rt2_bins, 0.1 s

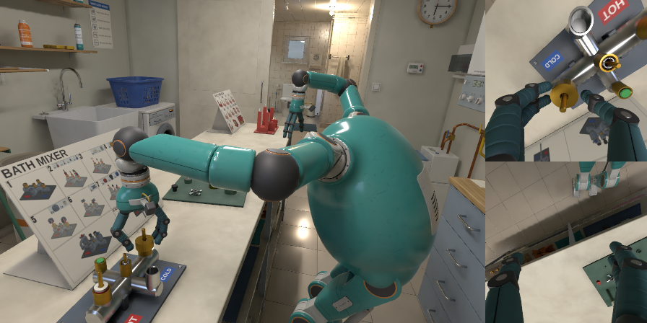R 345 -239 201, 0 -1 -100, 4 100 -1, 126, tips 0 -75 146, 12 74 147, -12 74 147. L 335 619 93, -1 -4 -100, 37 93 -4, 44, tips 0 31 145, 12 -30 147, -12 -30 146. Base. Camera -169 1000 501, 51 -80 -33, -84 -55 5

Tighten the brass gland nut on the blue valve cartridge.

0 128 128 128 128 128 128 0 128 128 128 128 128 128 128 128 128 128 128 128 129 128 172 166 128 128 128 128 128 128 128 128 128 128 128 128
